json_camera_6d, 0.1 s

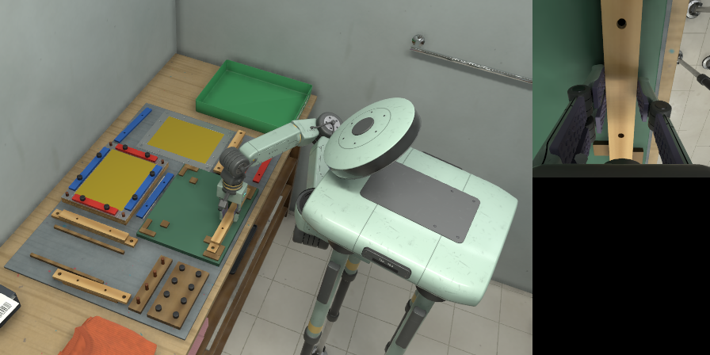R -120 122 1811, -10 69 72, 93 32 -17, 29. Base. Camera 1457, 10 -69 -72
{"arm": {"position": [-0.120, 0.122, 1.811], "rotation": [0.349, -0.654, 0.672, 0.932, 0.319, -0.173], "gripper": 0.029}, "base": [0.000, 0.000, 0.000]}

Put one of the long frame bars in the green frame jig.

{"arm": {"position": [-0.120, 0.122, 1.811], "rotation": [0.349, -0.653, 0.672, 0.932, 0.319, -0.173], "gripper": 0.040}, "base": [0.000, 0.000, 0.000]}
